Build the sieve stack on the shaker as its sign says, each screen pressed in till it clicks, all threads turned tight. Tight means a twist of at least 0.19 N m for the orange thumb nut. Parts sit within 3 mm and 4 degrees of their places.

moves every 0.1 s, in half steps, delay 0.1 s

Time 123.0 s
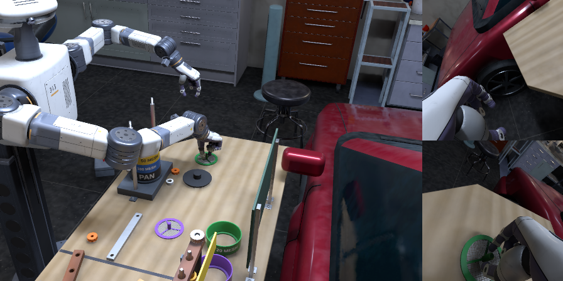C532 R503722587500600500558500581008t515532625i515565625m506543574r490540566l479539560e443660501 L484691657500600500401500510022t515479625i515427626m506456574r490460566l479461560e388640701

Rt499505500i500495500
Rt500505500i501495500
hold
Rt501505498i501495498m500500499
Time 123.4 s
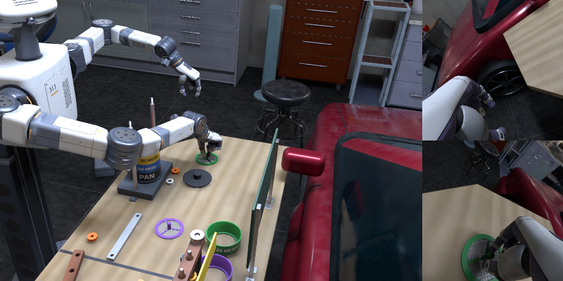C532 R503722587500600500558500581000t515537625i516560626m506543574r490540566l479539560e443660501 L484691657500600500401500510022t515479625i515427626m506456574r490460566l479461560e388640701

R500498500t501509497i501491497m500500497r500501498l500500498
R500486498t501512495i502488495r500500497l501500497
R504470491500502498500i502489496m500500497r500500497
R513468466500508498500t501512496i502488496m500500497r500500497l501501497
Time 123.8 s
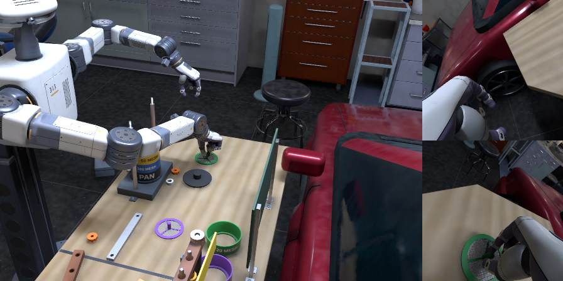C532 R503721587500600500558500581000t515538625i516559625m506543572r490540564l479539558e443660501 L485691657500600500401500510022t515479625i515427626m506456574r490460566l479461560e388640701

R523472437500512500500m500500497r500500497
R529474416500514502500m500500497r500500497l500500498
R531474404500516500500m500500497r500500497l500500498e493480433
R530472400500518500500e489478431
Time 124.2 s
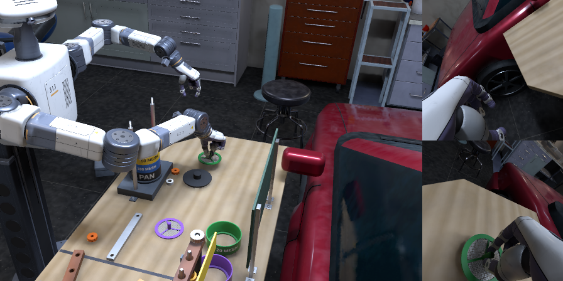C532 R507715575500600500564500576000t515538624i516559625m506544569r490540560l479540555e443656491 L484691657500600500401500510022t515479625i515427626m506456574r490460566l479461560e388640701

R526474399500520500500m500500497r500501497l500501498e485482432
R522476398500522500500e483482433
R518478398500522500500m500500497l500501498e480482435
R514482397500522502500m500501498r499501499e476484436
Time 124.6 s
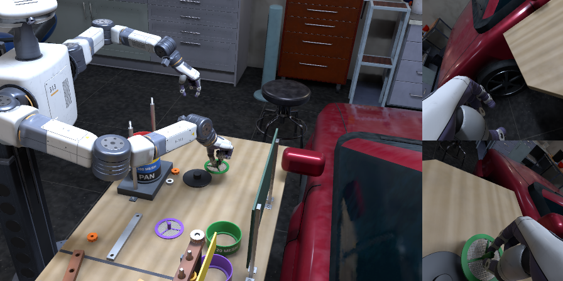C532 R513709553501600500575500566000t515538624i516559625m506544565r491541557l479541552e440652476 L484691657500600500401500510022t515479625i515427626m506456574r490460566l479461560e388640701

R511484394500522502500
R507488393500522500500
R505492393500524500500m500501499r500502499
R500498394500524500500e466492444
